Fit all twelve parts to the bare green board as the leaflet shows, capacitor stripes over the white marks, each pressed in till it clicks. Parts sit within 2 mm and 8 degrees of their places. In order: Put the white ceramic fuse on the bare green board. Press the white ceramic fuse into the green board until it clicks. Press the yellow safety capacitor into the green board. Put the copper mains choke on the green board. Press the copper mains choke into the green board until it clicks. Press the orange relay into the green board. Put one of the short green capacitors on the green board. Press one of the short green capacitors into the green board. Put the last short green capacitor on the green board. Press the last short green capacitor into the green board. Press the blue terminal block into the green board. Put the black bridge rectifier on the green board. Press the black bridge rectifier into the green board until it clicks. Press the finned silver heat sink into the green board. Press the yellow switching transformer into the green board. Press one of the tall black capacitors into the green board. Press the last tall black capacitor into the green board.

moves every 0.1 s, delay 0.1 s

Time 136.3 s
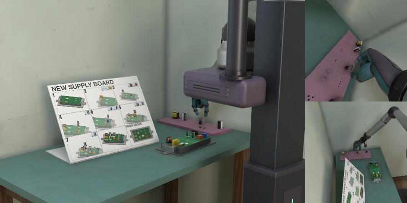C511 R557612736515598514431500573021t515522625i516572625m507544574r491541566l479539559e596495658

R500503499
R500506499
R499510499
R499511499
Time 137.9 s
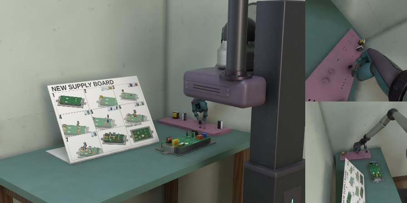C511 R557618736515598514432500573011t515529624i515566626m507544574r491541566l479539559e595499659

Rt501503499i501496499m500500498r499500498l500500498
Rt501505499i501495499m500500497r499500497
Rm500500497l500500497
Rm500500497r500500497
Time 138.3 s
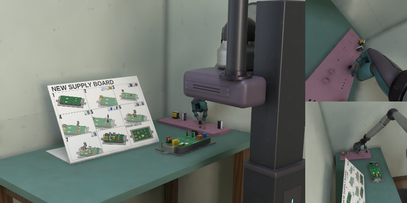C511 R557618736515598514432500573010t515529624i515565626m507544571r490541563l479539557e595499659

Rt500505499l500501498
Rm500500498r500501498
hold
hold
R500489497500498500500
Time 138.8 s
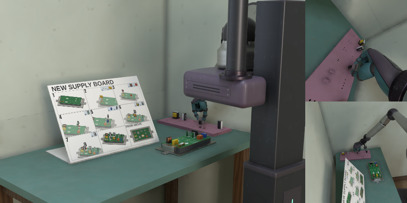C511 R557618736515598514432500573010t515529624i515565626m507544568r490541561l478540555e595499659

R498479492500495500500
R492468477500486500500
R486465459500476500500
R478470437500463501500
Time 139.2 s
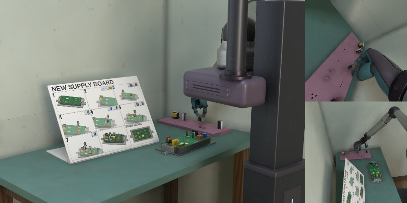C511 R555610730514598515424500565010t515530624i515565626m507544568r490541561l478540555e600493656

R473477423500453501500
R470486415500445501500
R468492412499440501500
R468496410499437502500
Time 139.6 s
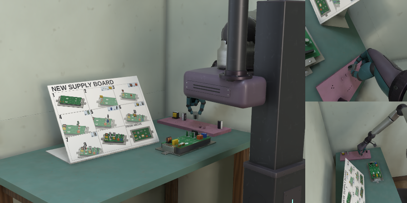C511 R545605706504598520401501516010t515530624i515565626m507544568r490541561l478540555e617495647

R468499411498437502500e515522494
R470502414498440501500
R472505421498446501500
R475510432499455501500
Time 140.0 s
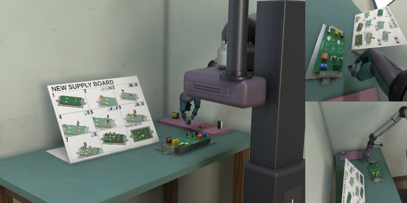C511 R534605679490598517412500453010t515530624i515565626m507544568r490541561l478540555e619501646

R481514446499466501500
R487517464499478500500
R494518480
R497514491
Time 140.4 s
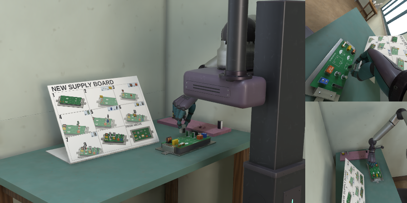C511 R529609666486598513429499429010t515530624i515565626m507544568r490541561l478540555e616504649

R498509496
hold
R499502499
hold
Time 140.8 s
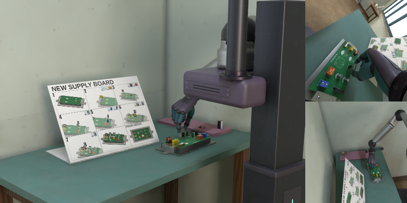C511 R528612665486598512431499428010t515530624i515565626m507544568r490541561l478540555e614507651

hold
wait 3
R499500499
R498500499
R498501499
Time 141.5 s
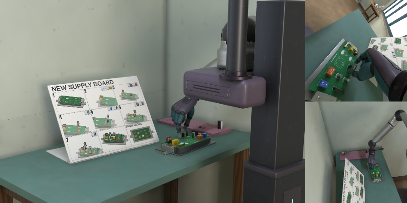C511 R528613665486598512431499428010t515530624i515565626m507544568r490541561l478540555e614507651

hold
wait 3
R499500499
hold
R499500498
